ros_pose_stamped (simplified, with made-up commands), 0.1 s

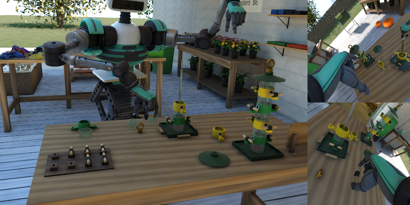R 553 -157 136, 0 1 -100, 58 81 0, 39, tips 15 10 124, 15 83 126, 7 45 65, -10 43 57, -22 41 52. L 558 301 480, 0 -1 -100, -88 48 0, 72, tips 15 12 123, 15 -106 124, 6 -43 74, -10 -40 66, -21 -39 60. Base. Camera 1486 -736 546, -79 52 -31, 54 84 3
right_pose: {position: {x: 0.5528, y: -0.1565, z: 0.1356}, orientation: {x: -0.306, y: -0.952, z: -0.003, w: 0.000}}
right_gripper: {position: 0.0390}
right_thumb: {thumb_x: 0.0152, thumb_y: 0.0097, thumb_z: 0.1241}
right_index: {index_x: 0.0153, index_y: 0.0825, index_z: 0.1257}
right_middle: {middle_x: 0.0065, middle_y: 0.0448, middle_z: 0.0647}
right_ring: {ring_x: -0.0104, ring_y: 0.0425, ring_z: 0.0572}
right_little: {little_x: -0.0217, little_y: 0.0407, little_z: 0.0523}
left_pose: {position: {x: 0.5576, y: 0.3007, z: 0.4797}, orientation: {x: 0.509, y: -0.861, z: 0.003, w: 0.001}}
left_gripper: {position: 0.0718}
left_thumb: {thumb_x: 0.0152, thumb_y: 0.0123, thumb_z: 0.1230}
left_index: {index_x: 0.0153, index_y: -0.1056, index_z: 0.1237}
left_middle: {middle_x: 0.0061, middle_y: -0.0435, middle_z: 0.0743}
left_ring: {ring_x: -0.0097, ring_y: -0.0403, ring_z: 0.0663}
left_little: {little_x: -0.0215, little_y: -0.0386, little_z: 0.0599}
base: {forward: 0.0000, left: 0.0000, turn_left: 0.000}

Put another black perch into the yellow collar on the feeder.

right_pose: {position: {x: 0.5568, y: -0.0922, z: 0.1471}, orientation: {x: -0.244, y: -0.970, z: -0.002, w: 0.000}}
right_gripper: {position: 0.0239}
right_thumb: {thumb_x: 0.0156, thumb_y: 0.0164, thumb_z: 0.1237}
right_index: {index_x: 0.0158, index_y: 0.0759, index_z: 0.1256}
right_middle: {middle_x: 0.0065, middle_y: 0.0449, middle_z: 0.0647}
right_ring: {ring_x: -0.0106, ring_y: 0.0428, ring_z: 0.0570}
right_little: {little_x: -0.0213, little_y: 0.0405, little_z: 0.0529}
left_pose: {position: {x: 0.5574, y: 0.3008, z: 0.4801}, orientation: {x: 0.509, y: -0.861, z: 0.003, w: 0.000}}
left_gripper: {position: 0.0715}
left_thumb: {thumb_x: 0.0151, thumb_y: 0.0120, thumb_z: 0.1231}
left_index: {index_x: 0.0156, index_y: -0.1057, index_z: 0.1242}
left_middle: {middle_x: 0.0062, middle_y: -0.0434, middle_z: 0.0742}
left_ring: {ring_x: -0.0097, ring_y: -0.0404, ring_z: 0.0661}
left_little: {little_x: -0.0213, little_y: -0.0386, little_z: 0.0598}
